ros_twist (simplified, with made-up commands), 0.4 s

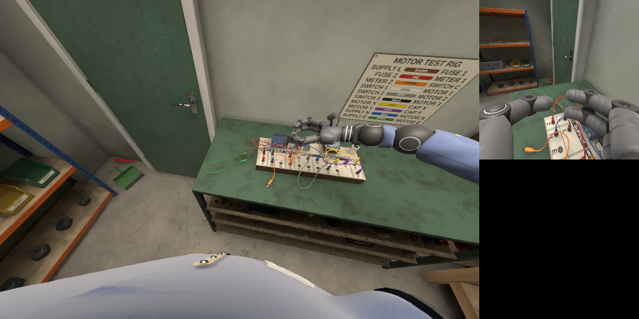R 680 -116 287, 27 90 -33, 95 -31 -5, 20, tips 0 -22 159, 15 20 160, -15 20 160. Base. Camera 128 6 753, 61 12 -79, 19 -98 -1

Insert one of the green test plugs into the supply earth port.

twist: {linear: {x: 0.058, y: 0.166, z: 0.009}, angular: {x: -0.67, y: 0.11, z: 0.47}}
gripper: {position: 0.020}
thumb: {thumb_x: 0.000, thumb_y: 0.000, thumb_z: 0.000}
index: {index_x: 0.000, index_y: 0.000, index_z: 0.000}
middle: {middle_x: 0.000, middle_y: 0.000, middle_z: 0.000}
cmd_vel: {linear: {x: 0.000, y: 0.000}, angular: {z: -0.003}}
